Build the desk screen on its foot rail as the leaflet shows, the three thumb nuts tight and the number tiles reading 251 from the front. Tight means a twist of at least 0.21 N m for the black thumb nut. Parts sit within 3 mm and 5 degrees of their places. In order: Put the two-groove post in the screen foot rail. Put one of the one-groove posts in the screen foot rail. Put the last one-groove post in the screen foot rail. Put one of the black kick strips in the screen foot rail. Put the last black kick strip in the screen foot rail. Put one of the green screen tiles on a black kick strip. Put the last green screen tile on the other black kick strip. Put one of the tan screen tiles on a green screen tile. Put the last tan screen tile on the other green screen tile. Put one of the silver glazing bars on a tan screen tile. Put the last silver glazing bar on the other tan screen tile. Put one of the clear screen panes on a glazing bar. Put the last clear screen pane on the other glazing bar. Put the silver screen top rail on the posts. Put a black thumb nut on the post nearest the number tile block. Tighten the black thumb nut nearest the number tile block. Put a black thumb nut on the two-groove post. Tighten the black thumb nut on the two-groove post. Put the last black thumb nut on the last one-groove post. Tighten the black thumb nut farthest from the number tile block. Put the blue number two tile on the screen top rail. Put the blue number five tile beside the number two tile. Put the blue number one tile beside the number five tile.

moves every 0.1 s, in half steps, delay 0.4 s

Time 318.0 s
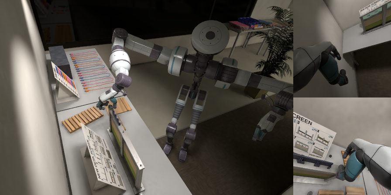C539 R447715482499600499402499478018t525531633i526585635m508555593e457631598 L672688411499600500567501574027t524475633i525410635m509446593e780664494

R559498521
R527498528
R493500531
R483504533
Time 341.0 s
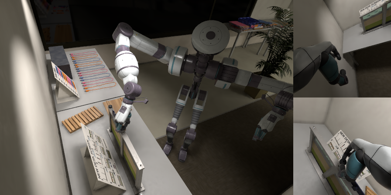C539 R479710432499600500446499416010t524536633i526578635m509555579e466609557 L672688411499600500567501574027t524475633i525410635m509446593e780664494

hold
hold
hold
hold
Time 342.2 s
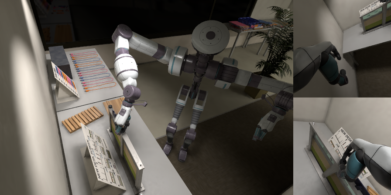C539 R478714432499600499446498416010t524536633i526578635m509555579e465611556 L672688411499600500567501574027t524475633i525410635m509446593e780664494

R503500501
R501500502
R500502504
R499502503
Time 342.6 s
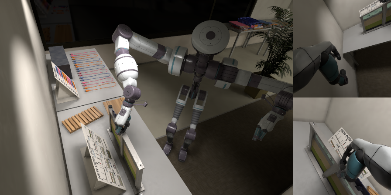C539 R479714432499600499446498416010t524536633i526578635m509555579e465611555 L672688411499600500567501574027t524475633i525410635m509446593e780664494

R498502501
hold
R499502498
hold
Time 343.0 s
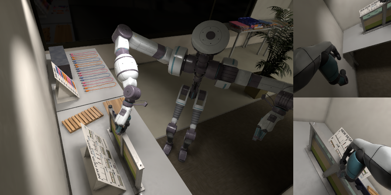C539 R479715432499600499446498416010t524536633i526578635m509555579e465611556 L672688411499600500567501574027t524475633i525410635m509446593e780664494

hold
hold
R500506500
R502510499
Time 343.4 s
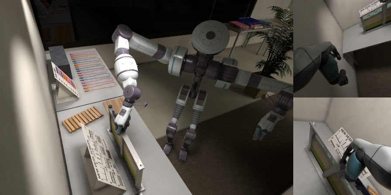C539 R479715432499600499446498416010t524536633i526578635m509555579e465611556 L672688411499600500567501574027t524475633i525410635m509446593e780664494

hold
R500502500
hold
hold
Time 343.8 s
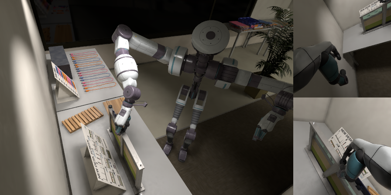C539 R479716432499600499446498416010t524536633i526578635m509555579e465612555 L672688411499600500567501574027t524475633i525410635m509446593e780664494

hold
hold
Rt501503499i500497499
Rt500501500i500499500
Rt500499500i500501500
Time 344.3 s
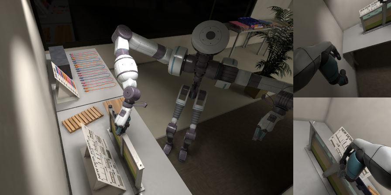C539 R479716432499600499446498416012t523535634i526579635m509555579e465612555 L672688411499600500567501574027t524475633i525410635m509446593e780664494

hold
Rt500499500i500501500
Rt500498500i500501500
Rt500494501i499505499
Rt501495499i500504499
Rt501498499i500504500m500499505
Rt501501500i500502501m500500507
Rt500502500m500500507
Rm500500508
Rm500500506
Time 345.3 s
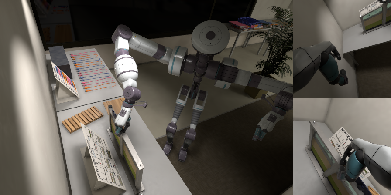C539 R479716432499600499446498416020t524529633i526583634m509555579e465612555 L672688411499600500567501574027t524475633i525410635m509446593e780664494

Rm500500504
Rm500500502
R504500500
R528496504502500499500
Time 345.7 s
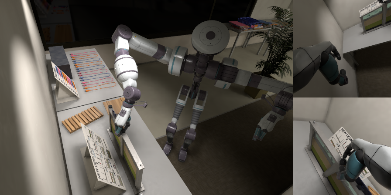C539 R479716432499600499446498416018t524531633i526585635m509554590e465612555 L672688411499600500567501574027t524475633i525410635m509446593e780664494

R546492507
R527492508
R490498508
R468502511e487514525
